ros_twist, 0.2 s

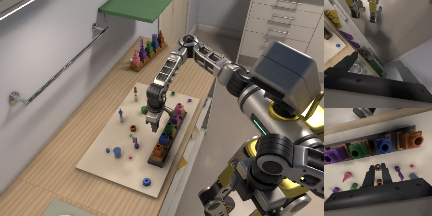R 366 -326 901, 0 0 -100, 65 76 0, 19. L 329 234 1204, 0 0 -100, 0 100 0, 110. Base. Camera 640 445 1837, -26 -66 -70, -94 35 1

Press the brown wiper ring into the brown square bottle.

right_twist: {linear: {x: 0.054, y: 0.212, z: 0.116}, angular: {x: 0.02, y: 0.02, z: 0.03}}
right_gripper: {position: 0.010}
left_twist: {linear: {x: 0.000, y: 0.000, z: 0.000}, angular: {x: 0.00, y: 0.00, z: 0.00}}
left_gripper: {position: 0.110}
cmd_vel: {linear: {x: 0.000, y: 0.000}, angular: {z: 0.00}}
